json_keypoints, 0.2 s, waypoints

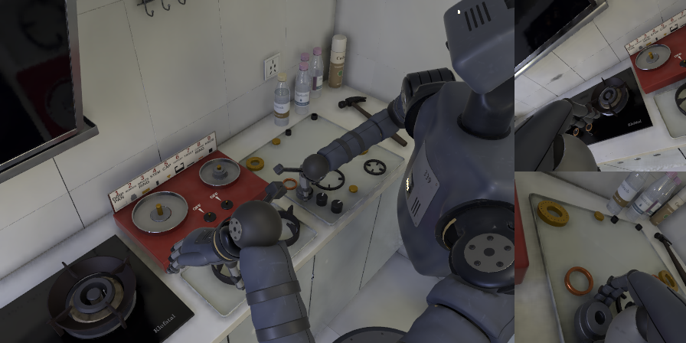R 312 -409 22, 0 0 -100, 4 -100 0, 49, tips 15 15 124, 23 79 126, 6 78 125, -10 40 64, -21 40 58. L 494 150 365, 0 0 -100, -91 41 0, 96, tips 15 12 123, 21 -106 124, 4 -106 125, -13 -107 122, -28 -104 102. Base. Camera 357 603 1026, 8 -73 -67, -100 -8 -3
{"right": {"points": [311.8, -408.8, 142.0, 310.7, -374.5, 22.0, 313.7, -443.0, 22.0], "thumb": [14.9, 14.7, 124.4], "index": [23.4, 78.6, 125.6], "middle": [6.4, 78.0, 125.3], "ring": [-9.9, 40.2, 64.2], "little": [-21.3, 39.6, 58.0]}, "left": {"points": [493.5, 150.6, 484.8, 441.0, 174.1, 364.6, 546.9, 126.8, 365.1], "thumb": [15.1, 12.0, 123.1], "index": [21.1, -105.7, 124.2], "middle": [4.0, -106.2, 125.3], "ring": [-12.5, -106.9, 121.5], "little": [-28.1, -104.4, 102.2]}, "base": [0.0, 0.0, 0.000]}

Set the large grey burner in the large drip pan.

{"right": {"points": [313.0, -408.5, 153.2, 312.1, -381.7, 33.2, 314.6, -435.3, 33.2], "thumb": [16.0, 34.7, 121.0], "index": [22.5, 66.6, 123.6], "middle": [6.4, 67.0, 122.3], "ring": [-9.9, 40.2, 61.3], "little": [-20.2, 39.5, 56.4]}, "left": {"points": [493.5, 150.6, 484.8, 441.0, 174.1, 364.6, 547.0, 126.8, 365.0]}}
